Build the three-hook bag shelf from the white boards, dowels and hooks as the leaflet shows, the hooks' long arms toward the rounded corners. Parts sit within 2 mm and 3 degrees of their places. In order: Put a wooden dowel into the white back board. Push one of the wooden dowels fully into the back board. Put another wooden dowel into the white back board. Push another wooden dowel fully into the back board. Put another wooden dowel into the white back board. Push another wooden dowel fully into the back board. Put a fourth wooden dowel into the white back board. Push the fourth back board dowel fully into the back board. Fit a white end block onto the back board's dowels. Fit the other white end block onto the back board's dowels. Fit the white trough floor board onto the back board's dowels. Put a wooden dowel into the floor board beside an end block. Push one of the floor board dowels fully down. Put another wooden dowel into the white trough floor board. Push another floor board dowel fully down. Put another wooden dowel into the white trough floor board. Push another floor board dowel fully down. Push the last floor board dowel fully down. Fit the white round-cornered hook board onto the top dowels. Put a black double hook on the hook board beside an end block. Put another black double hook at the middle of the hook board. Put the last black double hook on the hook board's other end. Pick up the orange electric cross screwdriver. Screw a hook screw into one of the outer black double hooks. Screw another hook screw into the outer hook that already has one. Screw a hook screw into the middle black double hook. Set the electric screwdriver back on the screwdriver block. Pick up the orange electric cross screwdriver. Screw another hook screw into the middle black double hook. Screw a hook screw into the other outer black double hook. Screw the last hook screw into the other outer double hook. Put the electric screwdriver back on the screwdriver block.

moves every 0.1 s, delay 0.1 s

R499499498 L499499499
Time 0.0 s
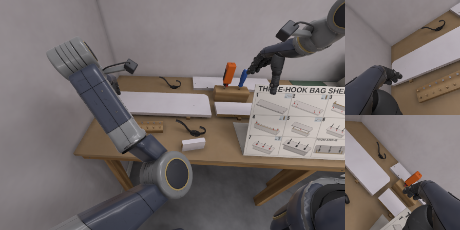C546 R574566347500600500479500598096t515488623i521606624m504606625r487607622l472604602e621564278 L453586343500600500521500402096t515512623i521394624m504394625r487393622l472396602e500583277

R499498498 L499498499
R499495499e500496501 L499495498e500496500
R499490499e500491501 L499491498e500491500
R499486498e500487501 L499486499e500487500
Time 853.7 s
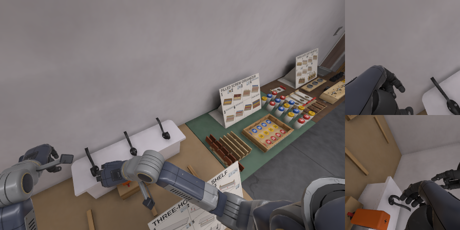C546 R451642302477583551408497462063t515508624i521585625m504586625r487586622l472588609e552634270 L400625305486597521551525418018t515477625i515430625m506457574r490460566l479460559e433635218

done
